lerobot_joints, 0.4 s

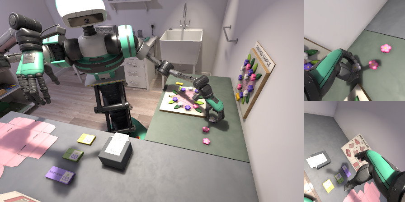R joints 109 40 -72 107 -106 98 -117, 487 -96 390, 0 0 -100, 100 0 0, 96, tips 15 -12 123, 21 106 124, 4 106 125, -13 107 122, -28 104 102. L joints 14 45 15 84 25 -71 28, 488 596 55, 1 -1 -100, -74 -68 0, 28, tips 15 -27 124, 24 -69 125, 6 -70 125, -9 -40 57, -21 -41 53. Torso joints 283. Base. Camera 961 198 667, -75 10 -65, 19 98 -7
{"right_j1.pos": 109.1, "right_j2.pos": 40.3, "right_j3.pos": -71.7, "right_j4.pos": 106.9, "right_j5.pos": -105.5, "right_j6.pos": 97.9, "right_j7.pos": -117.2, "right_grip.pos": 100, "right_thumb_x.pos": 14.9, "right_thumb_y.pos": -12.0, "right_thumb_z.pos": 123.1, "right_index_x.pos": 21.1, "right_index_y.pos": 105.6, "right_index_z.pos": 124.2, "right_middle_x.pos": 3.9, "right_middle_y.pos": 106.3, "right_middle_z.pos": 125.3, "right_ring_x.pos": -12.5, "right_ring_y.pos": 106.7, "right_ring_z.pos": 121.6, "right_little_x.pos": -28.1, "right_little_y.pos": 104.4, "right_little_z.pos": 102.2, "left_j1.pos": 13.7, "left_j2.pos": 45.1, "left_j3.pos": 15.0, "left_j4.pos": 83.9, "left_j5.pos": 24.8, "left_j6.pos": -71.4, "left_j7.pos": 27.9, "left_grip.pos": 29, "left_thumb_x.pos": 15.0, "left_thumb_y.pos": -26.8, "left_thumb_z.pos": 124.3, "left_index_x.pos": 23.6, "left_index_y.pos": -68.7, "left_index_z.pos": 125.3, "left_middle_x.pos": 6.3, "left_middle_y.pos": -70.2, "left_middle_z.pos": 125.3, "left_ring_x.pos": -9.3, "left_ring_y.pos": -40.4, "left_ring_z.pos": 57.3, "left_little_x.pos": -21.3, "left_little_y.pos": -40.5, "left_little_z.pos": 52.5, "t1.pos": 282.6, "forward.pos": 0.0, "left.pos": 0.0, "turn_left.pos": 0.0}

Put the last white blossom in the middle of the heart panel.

{"right_j1.pos": 109.1, "right_j2.pos": 40.3, "right_j3.pos": -71.7, "right_j4.pos": 107.0, "right_j5.pos": -105.6, "right_j6.pos": 97.9, "right_j7.pos": -117.1, "right_grip.pos": 100, "right_thumb_x.pos": 14.9, "right_thumb_y.pos": -12.0, "right_thumb_z.pos": 123.1, "right_index_x.pos": 21.1, "right_index_y.pos": 105.6, "right_index_z.pos": 124.3, "right_middle_x.pos": 3.9, "right_middle_y.pos": 106.3, "right_middle_z.pos": 125.3, "right_ring_x.pos": -12.6, "right_ring_y.pos": 106.7, "right_ring_z.pos": 121.6, "right_little_x.pos": -28.2, "right_little_y.pos": 104.3, "right_little_z.pos": 102.2, "left_j1.pos": -10.1, "left_j2.pos": 42.6, "left_j3.pos": 37.2, "left_j4.pos": 104.4, "left_j5.pos": 36.4, "left_j6.pos": -75.9, "left_j7.pos": 17.8, "left_grip.pos": 13, "left_thumb_x.pos": 16.0, "left_thumb_y.pos": -40.7, "left_thumb_z.pos": 121.2, "left_index_x.pos": 22.7, "left_index_y.pos": -62.0, "left_index_z.pos": 124.2, "left_middle_x.pos": 6.2, "left_middle_y.pos": -63.2, "left_middle_z.pos": 123.2, "left_ring_x.pos": -10.1, "left_ring_y.pos": -42.2, "left_ring_z.pos": 56.1, "left_little_x.pos": -21.1, "left_little_y.pos": -41.0, "left_little_z.pos": 51.6, "t1.pos": 282.6, "forward.pos": -0.1, "left.pos": 0.0, "turn_left.pos": 0.0}
